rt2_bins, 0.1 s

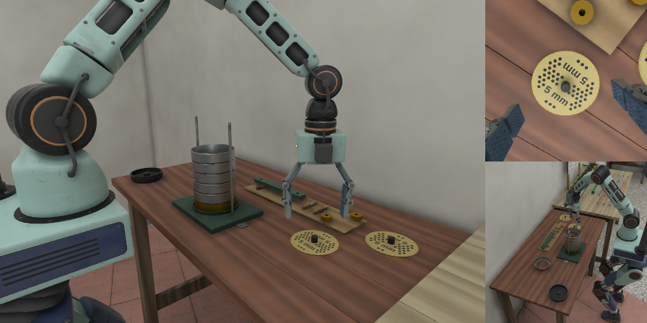R 482 -171 78, 0 0 -100, 76 -65 0, 111. Base. Camera -24 -561 373, 59 76 -27, 79 -62 -2

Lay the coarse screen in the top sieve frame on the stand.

0 127 128 124 128 128 128 112 128 128 128
